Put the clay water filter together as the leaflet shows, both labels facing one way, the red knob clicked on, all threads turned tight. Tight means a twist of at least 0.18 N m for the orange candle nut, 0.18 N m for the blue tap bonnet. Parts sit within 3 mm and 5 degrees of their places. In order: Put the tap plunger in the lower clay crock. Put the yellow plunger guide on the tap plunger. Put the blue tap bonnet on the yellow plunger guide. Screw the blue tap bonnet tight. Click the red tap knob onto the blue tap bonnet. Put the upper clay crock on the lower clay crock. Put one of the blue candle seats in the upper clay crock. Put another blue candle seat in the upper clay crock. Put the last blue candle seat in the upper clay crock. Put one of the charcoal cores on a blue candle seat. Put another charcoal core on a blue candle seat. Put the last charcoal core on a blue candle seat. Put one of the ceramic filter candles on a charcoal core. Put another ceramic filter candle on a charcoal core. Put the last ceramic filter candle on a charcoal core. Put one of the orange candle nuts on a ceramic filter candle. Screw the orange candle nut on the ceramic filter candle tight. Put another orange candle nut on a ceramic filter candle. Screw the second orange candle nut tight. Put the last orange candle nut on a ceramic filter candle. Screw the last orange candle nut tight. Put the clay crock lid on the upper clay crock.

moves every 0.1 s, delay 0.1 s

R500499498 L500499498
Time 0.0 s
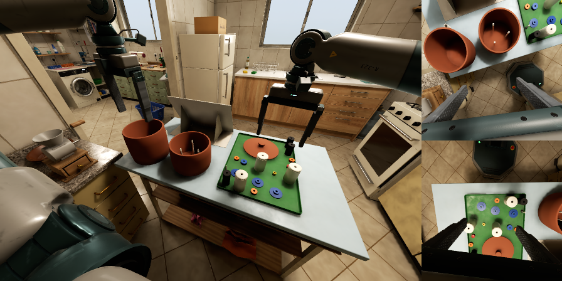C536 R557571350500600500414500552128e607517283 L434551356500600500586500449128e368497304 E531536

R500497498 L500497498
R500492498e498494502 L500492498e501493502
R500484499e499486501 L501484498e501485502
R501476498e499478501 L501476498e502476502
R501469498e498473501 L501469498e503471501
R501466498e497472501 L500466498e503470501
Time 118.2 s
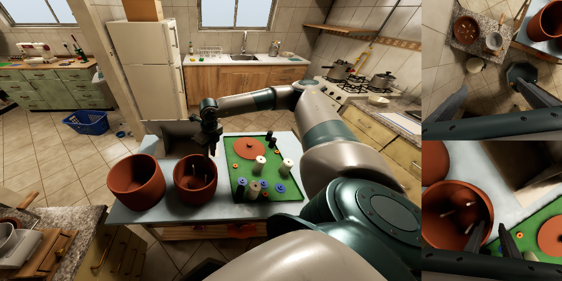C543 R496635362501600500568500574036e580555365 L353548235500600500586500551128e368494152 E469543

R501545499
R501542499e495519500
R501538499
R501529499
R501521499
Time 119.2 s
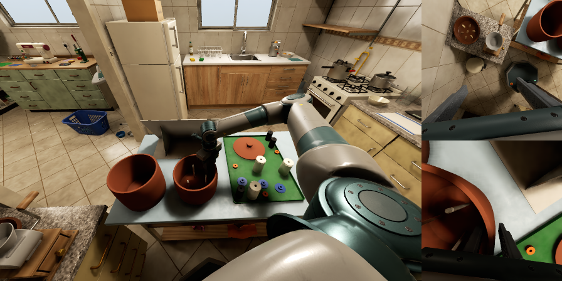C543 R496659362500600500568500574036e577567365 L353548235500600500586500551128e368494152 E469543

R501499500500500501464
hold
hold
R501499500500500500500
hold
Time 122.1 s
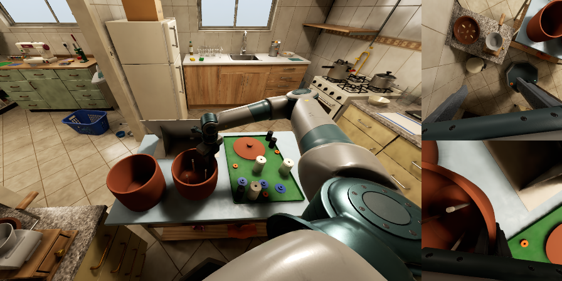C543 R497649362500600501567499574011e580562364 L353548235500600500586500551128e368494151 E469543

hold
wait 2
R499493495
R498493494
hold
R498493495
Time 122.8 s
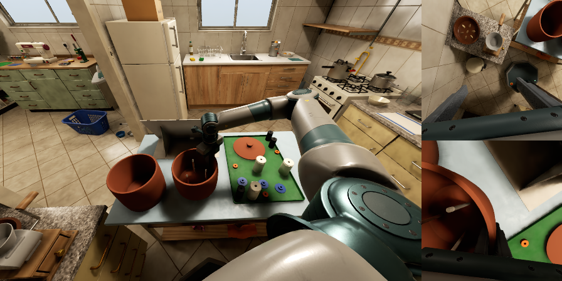C543 R497649362500600500567500574011e580562364 L353548235500600500586500551128e368494151 E469543

hold
hold
hold
R500484495495502504500
R501474494495504504500e499488501 Le499499502
R500459491495508505500e501482501 Le499498503
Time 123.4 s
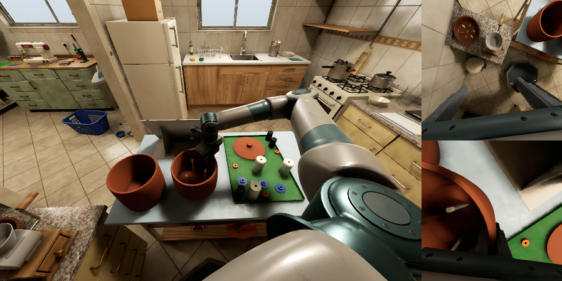C543 R496648361500600500568500573011e579562364 L353548235500600500586500551128e368494151 E469543

R500450488495512505500
R499442485496515505500
R498439484496518504500
R494438481496520504500
R489439479496522504500
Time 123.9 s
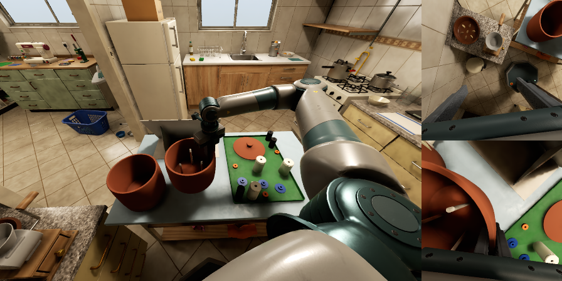C543 R496629357500600499581500558011e581553364 L353548235500600500586500551128e368494151 E469543

R481443476496524504500
R474448474496525504500
R465456472497525504500e457474509
R458463472498525505500e449475508 Le499499503
R451472471498525505500
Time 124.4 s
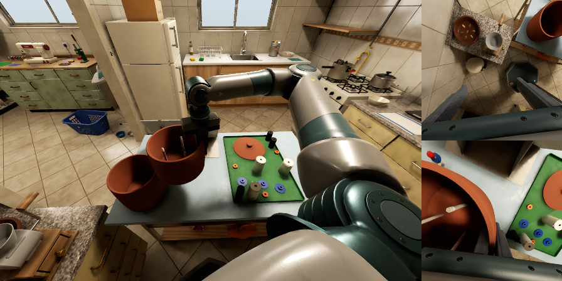C543 R487610348502600497596499527011e571544367 L353549235500600500586500551128e368495151 E469543

R448480470498526507500
R445483470498526507500
R442485470499525506500
R440487471500524506500
R437487472501523506500
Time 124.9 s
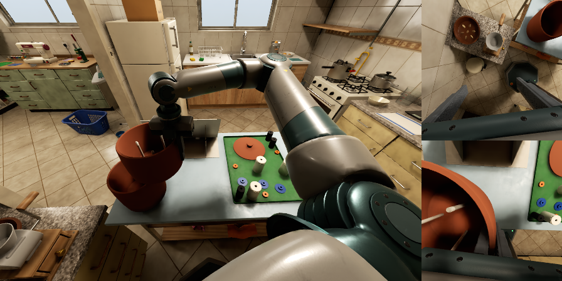C543 R465604336502600495599497490011e547536369 L353548235500600500586500551128e368494151 E469543

R436486474501522506500
R437486476501520506500
R440488479502518506500
R446492483503515507500
R459498488503511507500
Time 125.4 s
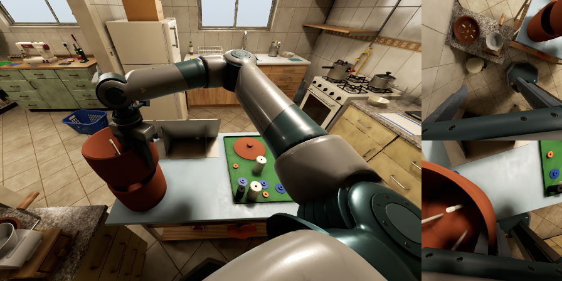C543 R440602326503600493592495460011e519533365 L354549235500600500586500551128e369494151 E469543

R472503493503507507500
R486503498
R494499500
hold
hold
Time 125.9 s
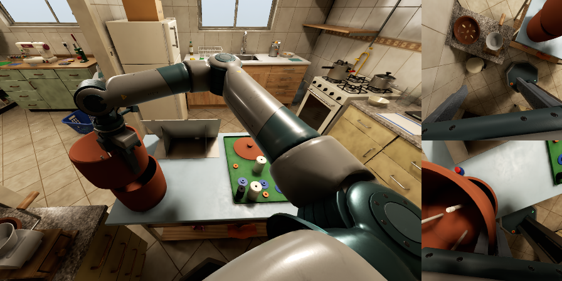C543 R430605323501600493588496453011e508535361 L354548235500600500586500551128e369494151 E469543

R500493500505500506500
R500493501507500506500
R500493501508500506500
R500493501507500506500
hold
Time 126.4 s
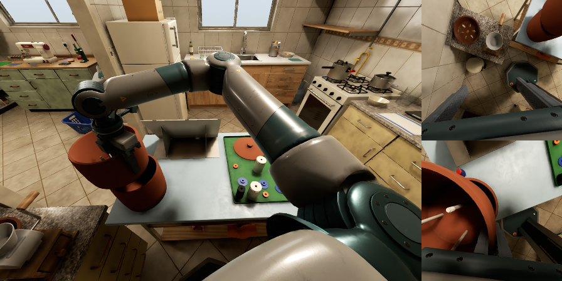C543 R430605323501600497588498453011e508534361 L354549235500600500586500551128e369494151 E469543

R501493500504500506500
R501493500504500506500
hold
R500493500504500506500
hold
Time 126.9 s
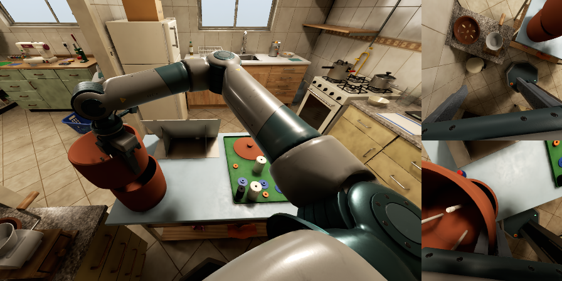C543 R430605323500600499588499453011e507533361 L354548235500600500586500551128e369494151 E469543

R500493501504500506500
hold
R500492501
hold
hold
R500492502
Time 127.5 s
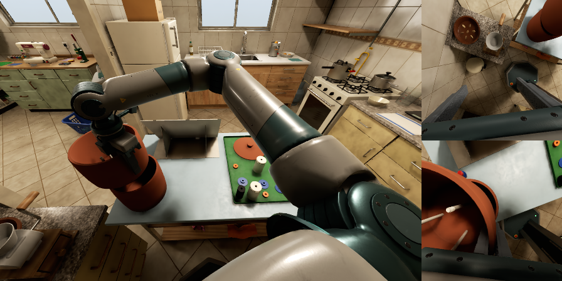C543 R430605323500600499588500453011e507533361 L354548235500600500586500551128e369494151 E469543

R500492503
R501492503
hold
hold
hold
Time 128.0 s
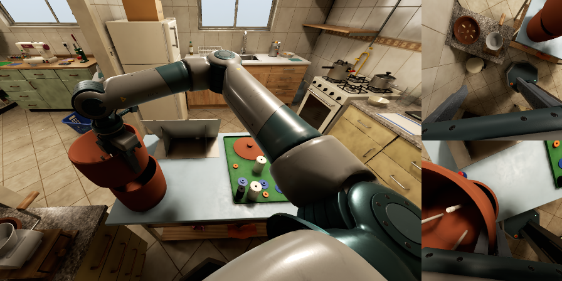C543 R431604324500600499588500453011e508533361 L354548235500600500586500551128e369494151 E469543

R501494501
R505499502
R511506503
R516515504
R518520505
R513515503
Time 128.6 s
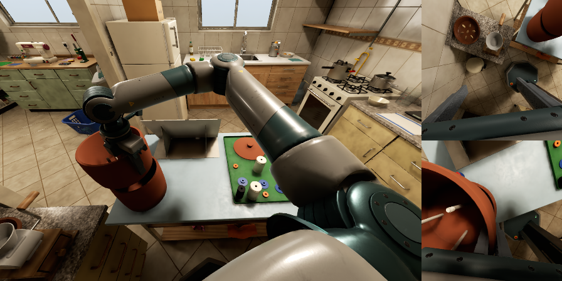C543 R434609325499600500588500453011e510535362 L354549235500600500586500551128e369494151 E469543

R507506501
hold
hold
hold
hold
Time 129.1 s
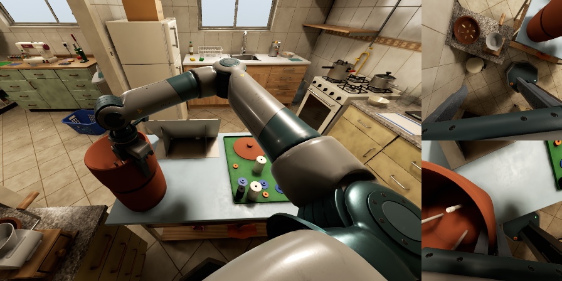C543 R436613325500600499588500453011e513538363 L354549235500600500586500551128e369494151 E469543

R501493502
R501494502
R501496502
R500498501
R500499500
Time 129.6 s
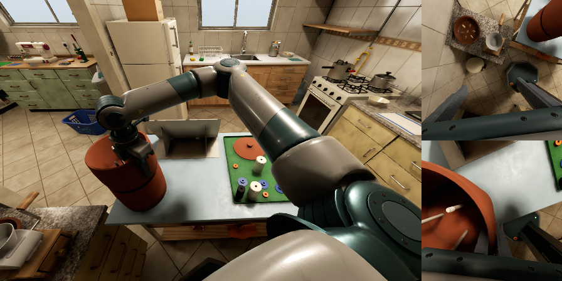C543 R437614325500600499588500453011e513539363 L354548235500600500586500551128e369494151 E469543

R500500500
R500501500
R500502500
R500502501
R500502501
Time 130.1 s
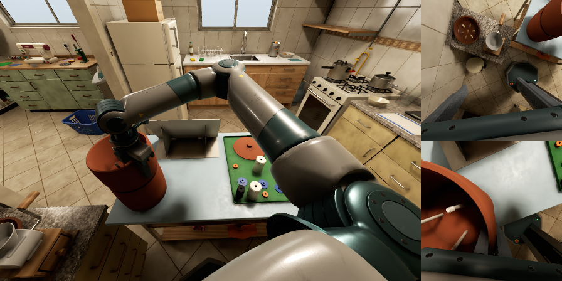C543 R436616326499600503588502453011e512539364 L354549235500600500586500551128e369494152 E469543

R501506501496500498500
R501499501
R502494500500500500500
hold
hold
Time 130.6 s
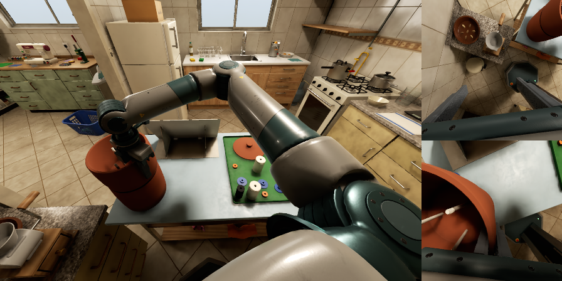C543 R435616326498600501588502453011e512540364 L353548235500600500586500551128e368494152 E469543

hold
hold
hold
R502492499 L502499499
R502488498
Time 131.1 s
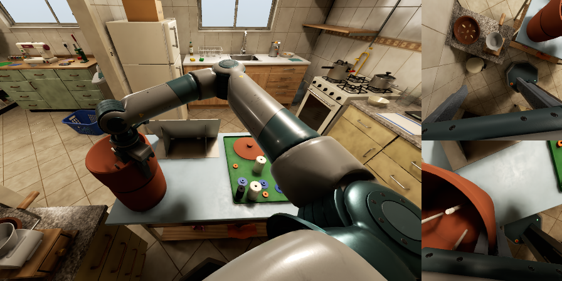C543 R436616326499600502588502453011e512539364 L354548235500600500586500551128e369494152 E469543

R502487497
R501488497
hold
hold
R502491499
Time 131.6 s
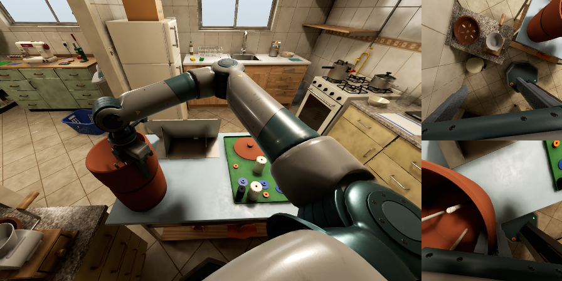C543 R437614324502600500588498453011e512539363 L354549235500600500586500551128e370494151 E469543

hold
hold
hold
hold
R499492500503499506500
R498492501502497508500
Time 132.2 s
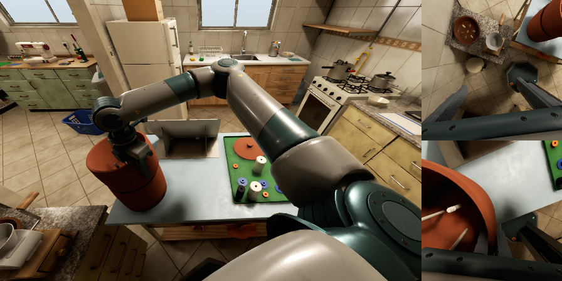C543 R437614324502600500588498453011e511538363 L354549235500600500586500551128e369494151 E469543

R498492502500495510500
R498494503500496510500
R499497503
R499500502503500507500
R499501501505500508500
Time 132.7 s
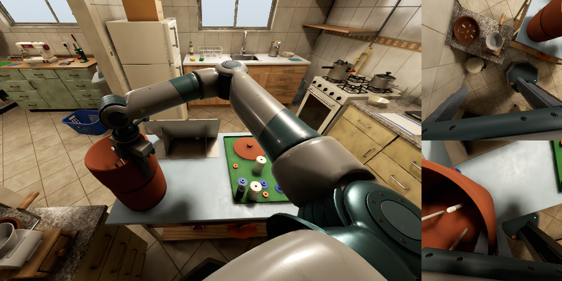C543 R436614325498600496590500457011e514540364 L354549235500600500586500551128e369494151 E469543

R499500500
R500498500504500507500
R500497500
R500496501503500507500
R500495501504500507500
